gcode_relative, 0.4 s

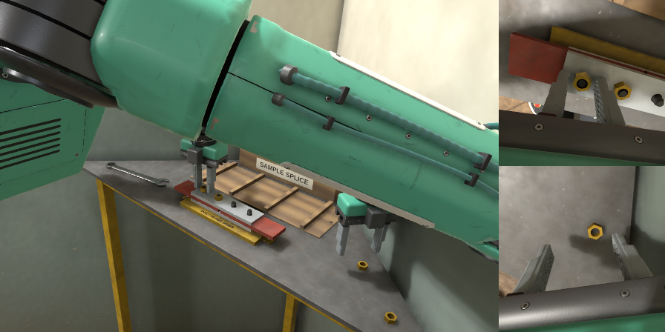R 569 -324 907, 0 0 -100, 77 -64 0, 68. L 523 79 914, 0 0 -100, 12 -99 0, 29. Base. Camera -83 -532 1403, 71 55 -45, 63 -78 4

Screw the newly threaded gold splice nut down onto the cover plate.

T2 G91 G1 X-0.2 Y-0.5 Z-0.3 A0.2 B-0.1 C43.0 S15.4
